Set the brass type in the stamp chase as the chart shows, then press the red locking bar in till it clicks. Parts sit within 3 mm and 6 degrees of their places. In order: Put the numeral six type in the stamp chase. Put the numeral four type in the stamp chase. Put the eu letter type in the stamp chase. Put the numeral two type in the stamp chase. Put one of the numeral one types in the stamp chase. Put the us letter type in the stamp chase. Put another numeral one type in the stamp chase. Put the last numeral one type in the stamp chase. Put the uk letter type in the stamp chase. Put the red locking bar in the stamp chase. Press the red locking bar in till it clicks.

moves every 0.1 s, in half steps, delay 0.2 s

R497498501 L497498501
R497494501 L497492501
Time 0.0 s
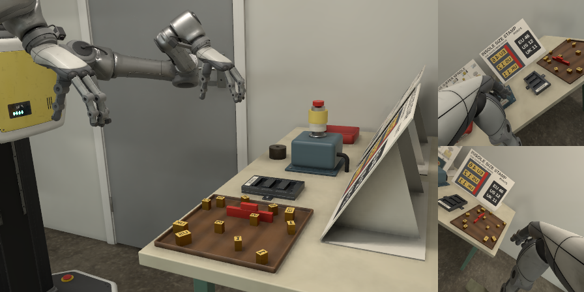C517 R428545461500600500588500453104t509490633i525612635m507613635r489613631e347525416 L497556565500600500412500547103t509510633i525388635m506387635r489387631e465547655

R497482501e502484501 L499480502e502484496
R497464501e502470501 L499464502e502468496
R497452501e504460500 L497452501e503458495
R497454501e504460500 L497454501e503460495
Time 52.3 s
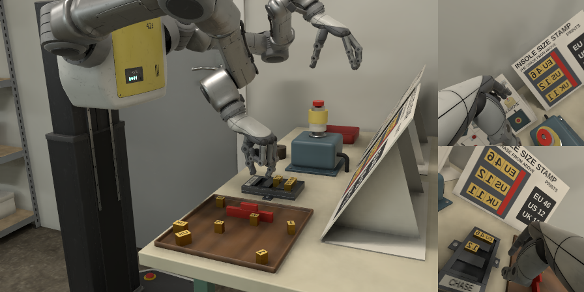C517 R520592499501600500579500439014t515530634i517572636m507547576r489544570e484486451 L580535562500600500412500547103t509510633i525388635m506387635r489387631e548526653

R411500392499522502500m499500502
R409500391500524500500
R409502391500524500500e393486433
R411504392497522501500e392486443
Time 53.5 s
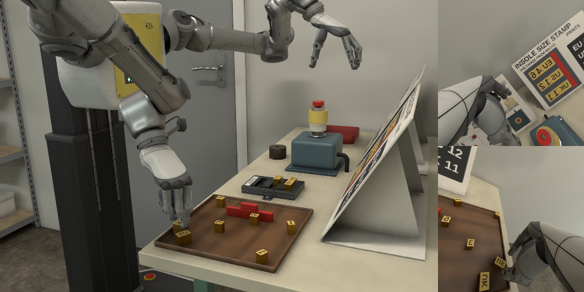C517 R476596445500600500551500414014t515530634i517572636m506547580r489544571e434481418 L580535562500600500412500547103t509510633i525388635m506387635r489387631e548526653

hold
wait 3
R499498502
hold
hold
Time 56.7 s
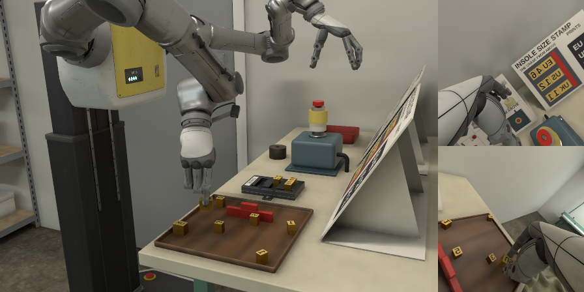C517 R493591464501600500479500402005t516535634i517564636m507548571r489545562e468491433 L580535562500600500412500547103t509510633i525388635m506387635r489387631e548526653

R566500584502594501500t501514496
R566500584501594498500t501514496
R564502583501594498500t501514496
R565502581501594498500t501514496
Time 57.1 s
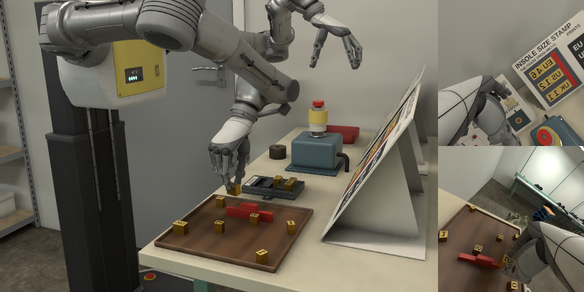C517 R506591480499600499425499433005t516535634i517564636m507548568r489546560e480500443 L580535562500600500412500547103t509510633i525388635m506387635r489387631e548526653

R565502581502592496500t501514496
R563504577502590496500t501514496
R555508571502582496500t501514496
R541516554502562496500t501514496
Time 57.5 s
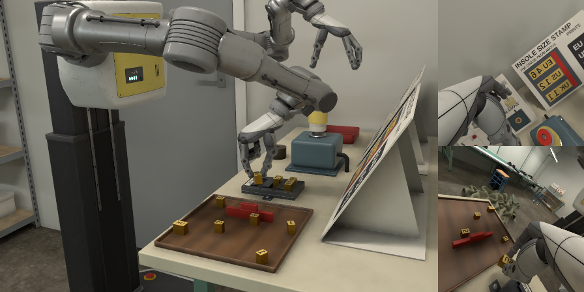C517 R521591499499600499400499498005t516535634i517564636m507548568r489546560e488511453 L580535563500600500412500547103t509510633i525388635m506387635r489387631e548526653

R526522535502542496500t501514496
R512524516501522498500t501514496
R503522504501508498500t501514496
R497518501t501514496
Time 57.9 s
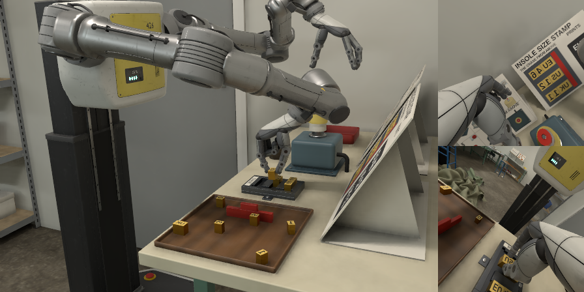C517 R531594511499600499410500544005t516535634i517564636m507548568r489546560e490519458 L580535563500600500412500547103t509510633i525388635m506387635r489387631e548526653

R496512500t501514495
R497504501501500498500t501514495
R498500499t501514496
Rt501513496
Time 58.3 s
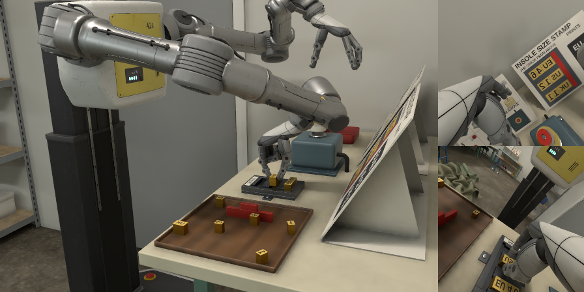C517 R531598511500600500412500547005t516535634i517564636m507548568r489546560e490522459 L580535562500600500412500547103t509510633i525388635m506387635r489387631e548526653

Rt501513496
Rt501514496
Rt501514496
R496498500t501514496
R495498497t501514496
Rt501514496
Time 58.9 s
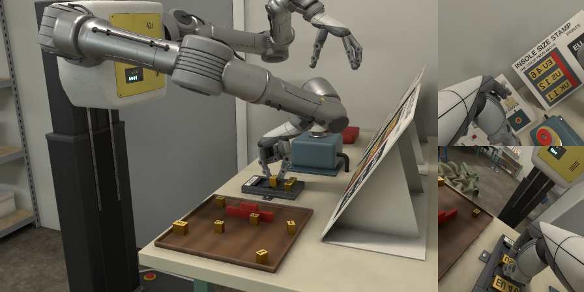C517 R531599511500600500412500548005t516535634i517564636m507548568r489546560e490522459 L580535562500600500412500547103t509510633i525388635m506387635r489387631e548526653

Rt501514496
R497496501t501514496
Rt501514496
R495498502498500495500t501514496
R489500503493500487500t501514495
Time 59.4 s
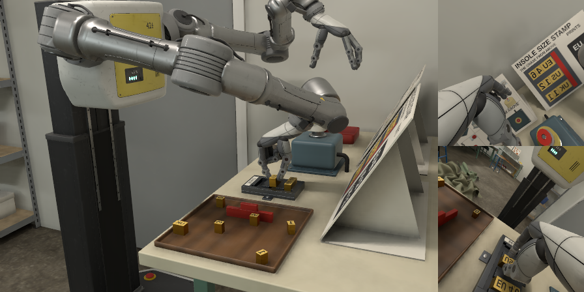C517 R531599511500600500412500548005t516535634i517564636m507548568r489546560e489522458 L580535562500600500412500547103t509510633i525388635m506387635r489387631e548526653

R490502501493500487500t501514495
R494502499498500492500t501514496
R496502500501500498500t501513496
R495502502501500503500t501513496
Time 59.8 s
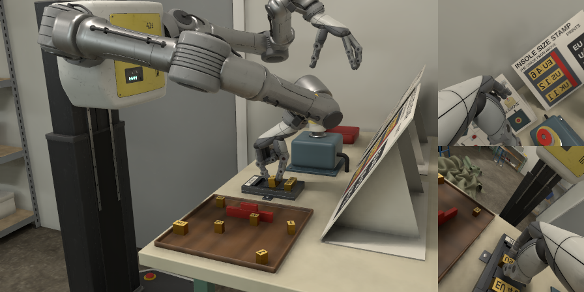C517 R530600512508600496412509547005t516535634i517564636m507548568r489546560e488520456 L580535563500600500412500547103t509510633i525388635m506387635r489387631e548526653

R497502501502500505500t501514496
R500502500504500509500t501514496
R504504502504500509500t501514496
R504506505503500506500t501514496
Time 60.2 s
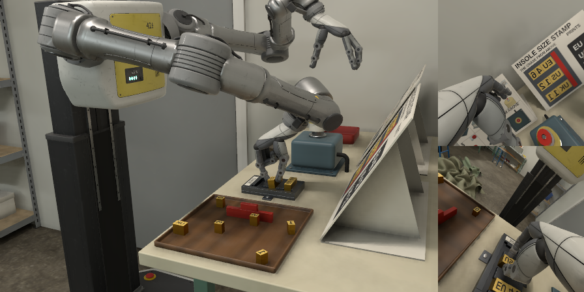C517 R530600512505600497412506547005t516535634i517564636m507548568r489546560e489521457 L580535562500600500412500547103t509510633i525388635m506387635r489387631e548526653

R503504506503500504500t501514496
Rt501514496
Rt501514496
Rt501514496
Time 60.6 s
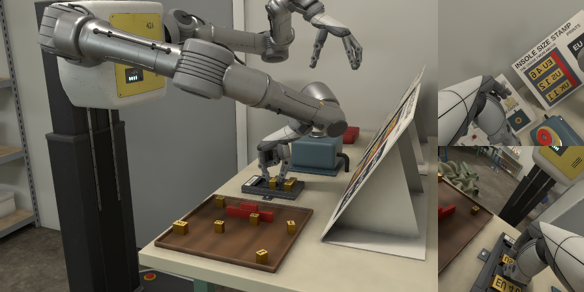C517 R531602513500600500412500547005t516535634i517564636m507548568r489546560e490524460 L580535562500600500412500547103t509510633i525388635m506387635r489387631e548526653

R497498501500500500500t501514495
R497500501t500507498i501493498
Rt500500501i500500501
R497500501t500499500i500501500
hold
R498496499t500500499i500501499
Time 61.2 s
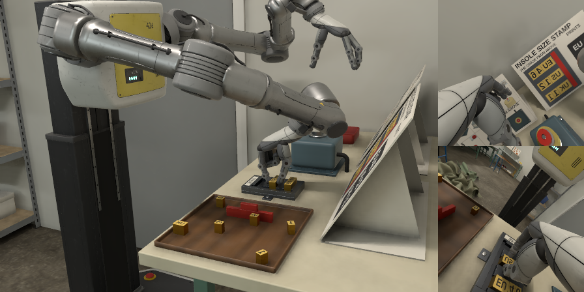C517 R531602513500600500412500548006t516534634i517565636m507548567r489546560e490524460 L580535562500600500412500547103t509510633i525388635m506387635r489387631e548526653

R498486499t500499500
R496476498t499497500i499504500
R496468498i499503500
R496466486500496500500t499497500i499504500m500499505r500498505
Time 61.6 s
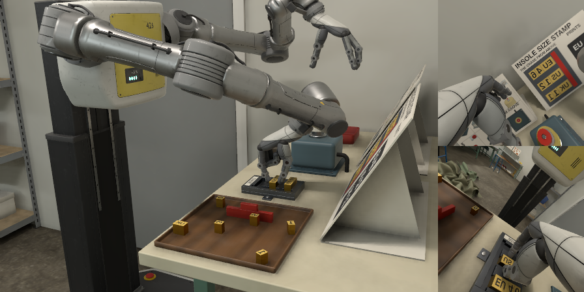C517 R531601513500600500412500547008t516533634i517566635m507548567r489546560e490524460 L580535563500600500412500547103t509510633i525388635m506387635r489387631e548526653

R492468468500490500500i500503500m500499504r500499506
R487474440500478500500m500499508r500499506
R479484409500468500500i500501500m500500505r500499506
R475494386500460500500
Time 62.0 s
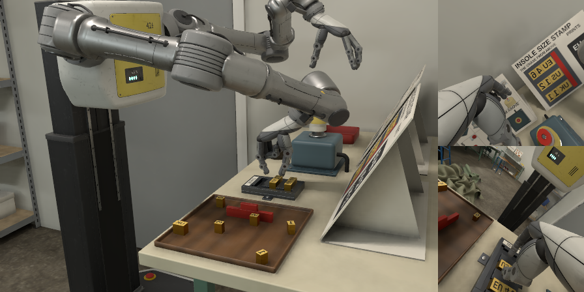C517 R531594510500600500410500544014t515529634i516571636m507547571r489545565e489519457 L580535563500600500412500547103t509510633i525388635m506387635r489387631e548526653

R474498372499454502500m500500502r500499503
R473498369499452502500m500500502
R473498369497452501500m500500502
R473498367497452501500m500500502
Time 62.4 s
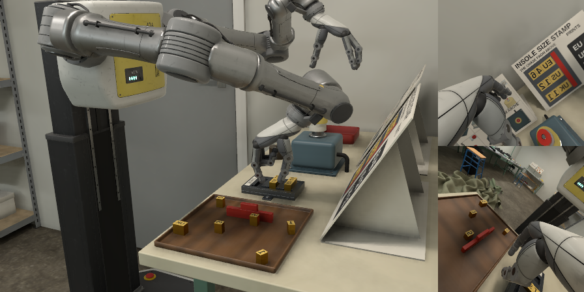C517 R526592486501600501401501517015t515529634i516573636m507547576r489544570e483514448 L580535562500600500412500547103t509510633i525388635m506387635r489387631e548526653

R473498367497452501500m500500502
R472500368497452501500m500500502e465466465
R473502369497452501500m500501502
R475504379497456501500
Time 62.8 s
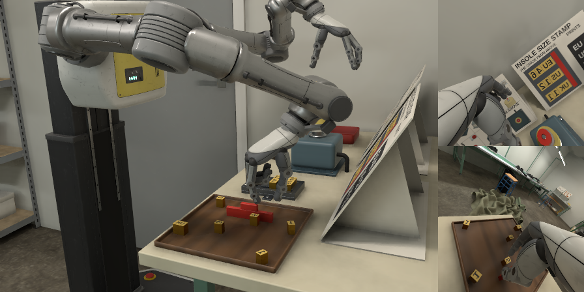C517 R521592458500600501402501480015t515529634i516573636m507546578r489543571e475507438 L580535562500600500412500547103t509510633i525388635m506387635r489387631e548526653

R479508397498464499500
R484508425498474499500
R489508458497484501500
R493510483
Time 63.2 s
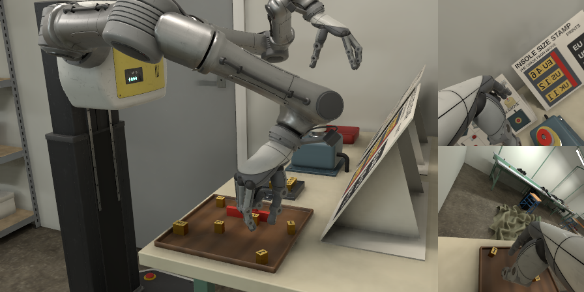C517 R516594432500600501413501450015t515529634i516573636m507547580r489543571e466502430 L580535562500600500412500547103t509510633i525388635m506387635r489387631e548526653

R497506496498498499500
R498502499
R497500501
R497500501
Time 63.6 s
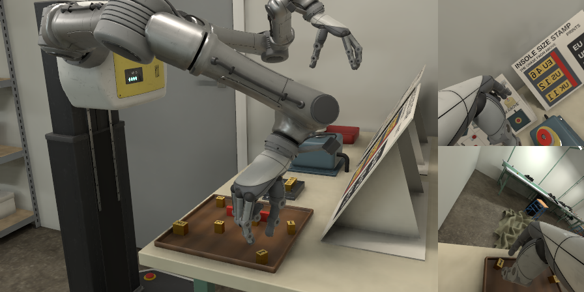C517 R515595426500600500417500444015t515529634i516573636m507547580r489543571e464502429 L580535562500600500412500547103t509510633i525388635m506387635r489387631e548526653

hold
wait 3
R499498502
hold
hold
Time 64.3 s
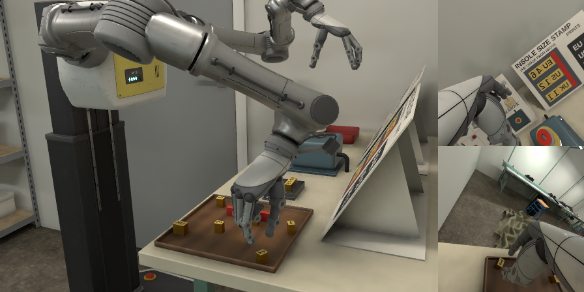C517 R515596426500600500417500444015t515529634i516573636m507547580r489543571e464502429 L580535562500600500412500547103t509510633i525388635m506387635r489387631e548526653

hold
R497506496t500501500i500499500
R498514495
R498522495
R498526495
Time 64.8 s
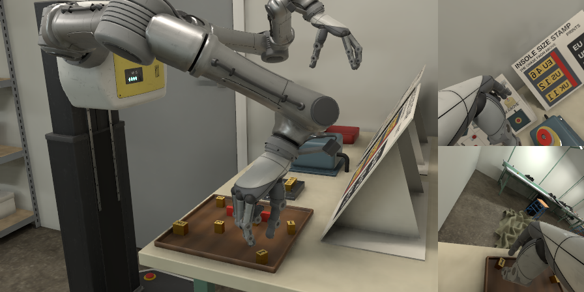C517 R515597426500600500417500444014t515529634i516572636m507547580r489543571e465502429 L580535562500600500412500547103t509510633i525388635m506387635r489387631e548526653

R499524497
R497518501t500501500i500497500
R497510501t500504500i500494500
Rt501504500i501494500
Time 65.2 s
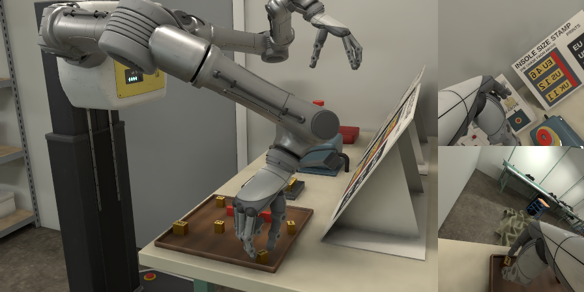C517 R515602425500600500417500444014t515530634i516572636m507547580r489543571e466506430 L580535562500600500412500547103t509510633i525388635m506387635r489387631e548526653

Rt501504500i501494500
Rt501504500i501494500
Rt500500499i500497499
Rt501505498i501493497m500500499r500500499
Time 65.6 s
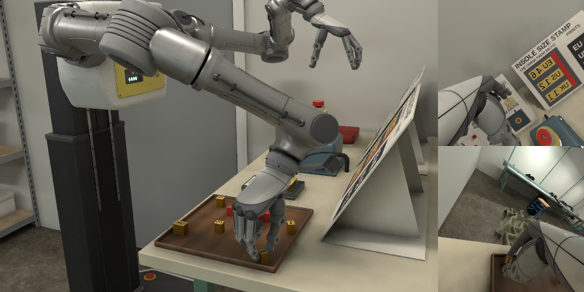C517 R515603425500600500417500444007t516534634i517566636m507547580r489543571e466507430 L580535562500600500412500547103t509510633i525388635m506387635r489387631e548526653

R497490501t501511497i502488496m500500496r500500497
R497478501t501515496i502486495
R498464499t501515496m500500497r500500497
R497456501t501514496m500500497r500500497
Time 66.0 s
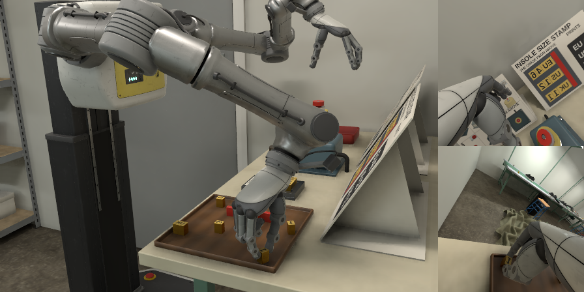C517 R515602425500600500417500444005t516534634i518564635m507547578r489543569e466506430 L580535562500600500412500547103t509510633i525388635m506387635r489387631e548526653

R498456512500504500500t501514496m500500497r500500497
R501460528500510500500t501514496m500500497r500501497
R505474557500518500500t501514496m500500497r500501497
R508488586500526500500t501514496m500500497r500501497
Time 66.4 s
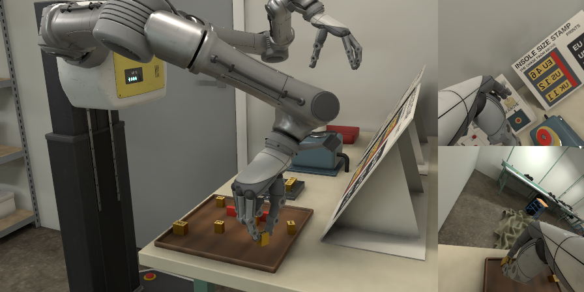C517 R515593427501600500416500446005t516534634i517563635m507548574r489544565e464501429 L580535562500600500412500547103t509510633i525388635m506387635r489387631e548526653

R510496608502534501500t501514496m500500497r500501497
R511498618502538501500t501514496m500500497
R512498625502538501500t501514496m500500497r500501499
R510500624502540501500t501514496m500501498r500501499e548526542
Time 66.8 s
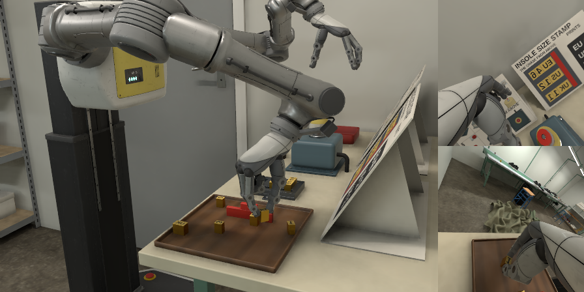C517 R518591446501600500406501465005t516534634i517563635m507548570r489545561e469502433 L580535562500600500412500547103t509510633i525388635m506387635r489387631e548526653

R510500624502540501500t501514496
R510500624502540501500t501514496
R512498625503540499500t501514496
R510500624503540499500t501514496
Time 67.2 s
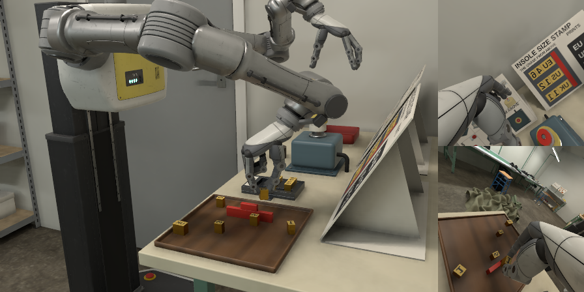C517 R521591474500600499400500494006t516534634i517563635m507549568r489546560e478507441 L580535562500600500412500547103t509510633i525388635m506387635r489387631e548527653

R510500624503540499500t501514496
R510502624503540499500t501514496
R511504618503538499500t501514496
R508508607503534499500t501514496
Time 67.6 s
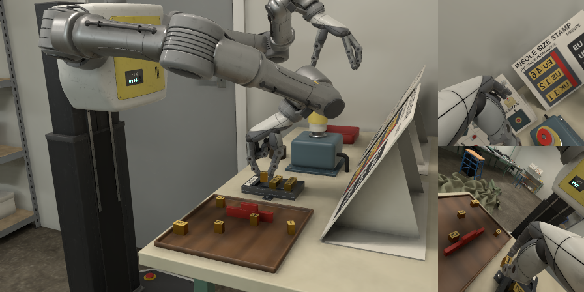C517 R524591501500600499403500524006t516534634i517563635m507549568r489546560e486513450 L580535563500600500412500547103t509510633i525388635m506387635r489387631e548526653

R505516583503526499500t501514496
R503522554503518499500t501514496
R500524525t501514496
R498522508501504498500t501514496
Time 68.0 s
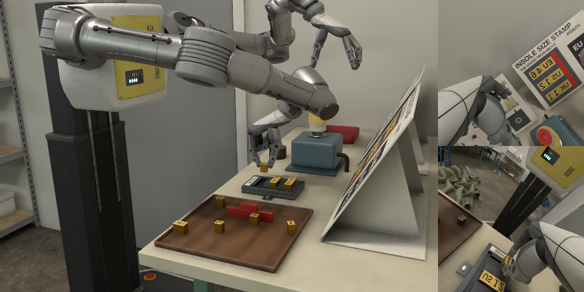C517 R526594523499600499411500546006t516534634i517563635m507549568r489546560e492520461 L580535563500600500412500547103t509510633i525388635m506387635r489387631e548526653

R497516501t501514496
R497512501501500498500t500514496
Rt500514496
Rt500514496
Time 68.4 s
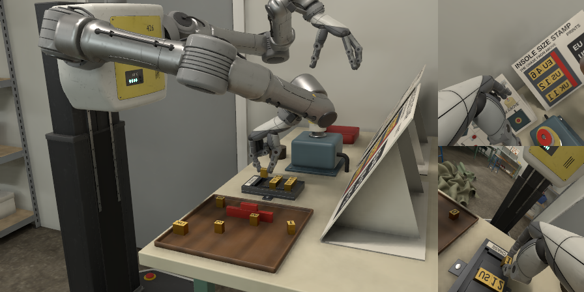C517 R526598524500600499412500548006t516534634i517563635m507549568r489546560e492522462 L580535562500600500412500547103t509510633i525388635m506387635r489387631e548526653

Rt500514496
Rt500514496
Rt500514496
Rt500514496
R496498498t500514496
Rt500514496
Rt500514496
Rt500514496
R498498499t500514496
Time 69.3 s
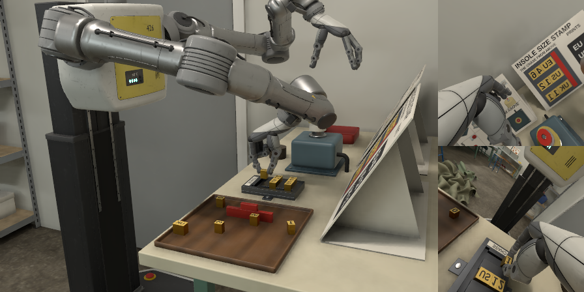C517 R526599524500600500412500548006t516534634i517563635m507549568r489546560e491523462 L580535562500600500412500547103t509510633i525388635m506387635r489387631e548526653

Rt500514496
R496498500498500495500t500514496
R492500502494500485500t500514496
R492502502494498485500t500514496
R495504502t500514496
R496504500t500514496
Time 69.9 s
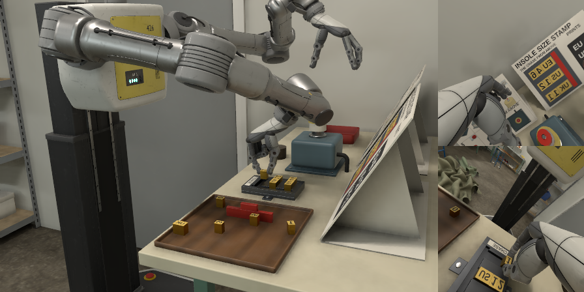C517 R526599524506600497412507547006t516534634i517563635m507549568r489546560e491521460 L580535562500600500412500547103t509510633i525388635m506387635r489387631e548526653

R496502500501500503500t500514496
R496502500502500505500t500514496
R500504500505500507500t500514496
R504506502504500509500t500514496
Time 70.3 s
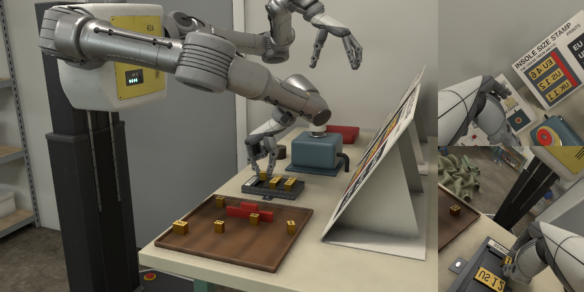C517 R525600524506600497412507547006t516534634i517563635m507549568r489546560e491521460 L580535562500600500412500547103t509510633i525388635m506387635r489387631e548526653

R503506506502500508500t500515496
R503504506503500504500t500515496
Rt500515496
Rt500514496
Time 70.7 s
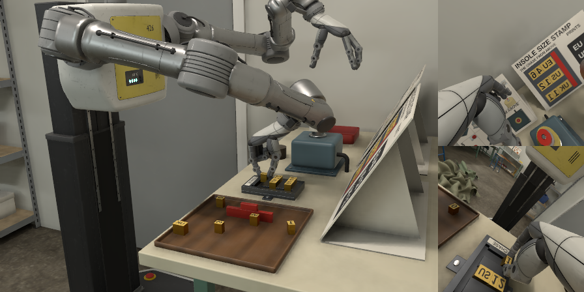C517 R526602525500600500412500547006t516534634i517563635m507549568r489546560e492524463 L580535562500600500412500547103t509510633i525388635m506387635r489387631e548526653

Rt500514496
Rt500514495
Rt500507498i501493498
R498500499t500500501i500499500
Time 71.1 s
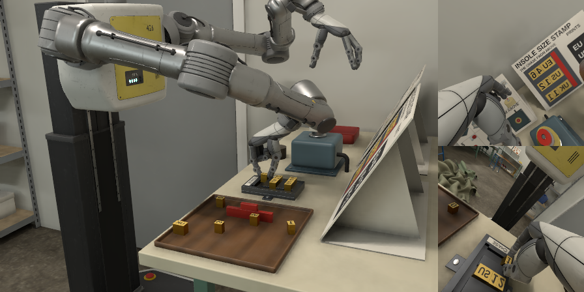C517 R526602525500600500412500547005t516535634i517564635m507549568r489546560e492525463 L580535562500600500412500547103t509510633i525388635m506387635r489387631e548526653

Rt500499500i500501500
hold
R497494501t500500499i500501499
R496486500t500499500i500501500
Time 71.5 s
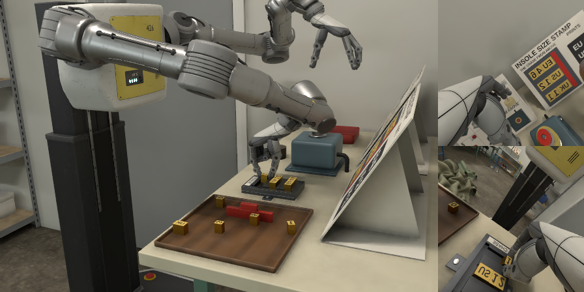C517 R527602525500600500412500547008t516533635i517565636m507549568r489546560e492525463 L580535563500600500412500547103t509510633i525388635m506387635r489387631e548526653

R496476498t499497500i499503500
R497468496i499504500m500500501r500499501
R500466488500492500500t500497500i500504500m500498504r500498505
R500468475500480500500i500504500m500497506r500497507
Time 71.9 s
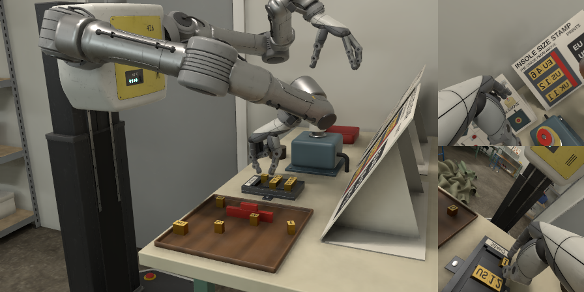C517 R526599525500600500412500547011t515531634i516567635m507549568r489546560e492523463 L580535563500600500412500547103t509510633i525388635m506387635r489387631e548526653

R501476453499460502500m499500506r500498507
R503486424499438502500m499500504r500500506
R503494406500424500500
R506496396498414499500m500500502
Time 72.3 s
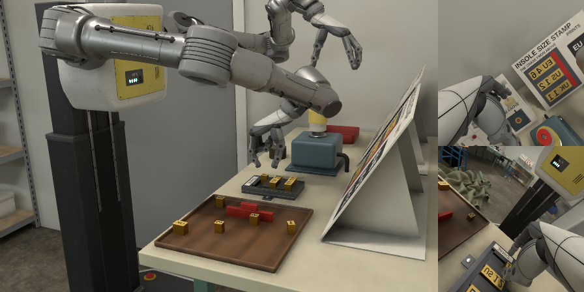C517 R527593517500600500403500526015t515529634i516572635m507547575r489543568e493518462 L580535563500600500412500547103t509510633i525388635m506387635r489387631e548526653

R505498391497410501500m500500502r500500501
R505496391497410501500m500500502
R505498391496410498500m500500502
R505498391496410498500m500500503
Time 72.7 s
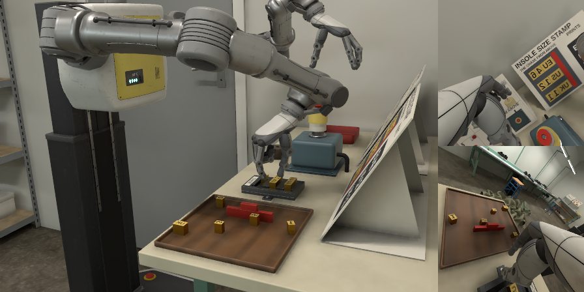C517 R529593495500600501407500462015t515529634i517573635m507547577r489544571e492510460 L580535562500600500412500547103t509510633i525388635m506387635r489387631e548526653

R505498391497410501500
R504500393497410501500m500501502
R505504400498418499500e456456451
R503506415498430499500
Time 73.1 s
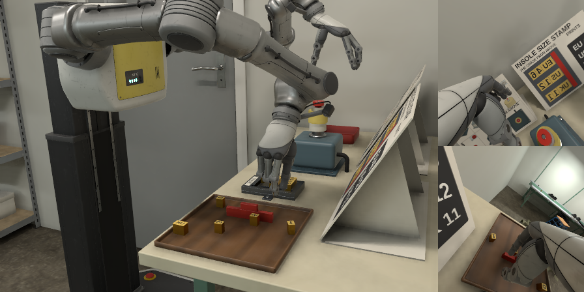C517 R530593471500600501452501412015t515529634i517573635m507546580r489544571e486500451 L580535562500600500412500547103t509510633i525388635m506387635r489387631e548526653

R500508441498450499500
R500510466498472499500
R500508484499486497500
R498506495
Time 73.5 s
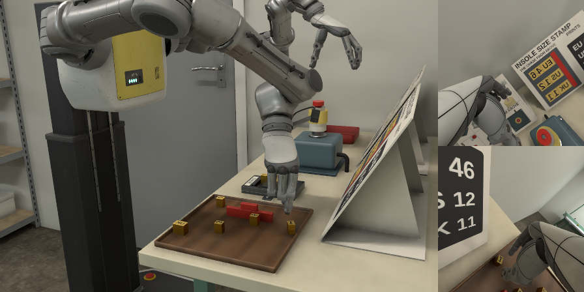C517 R531594455499600500495500400015t515529634i517573635m507547580r489544571e477492441 L580535562500600500412500547103t509510633i525388635m506387635r489387631e548527653

hold
R497502501
R497500501
hold
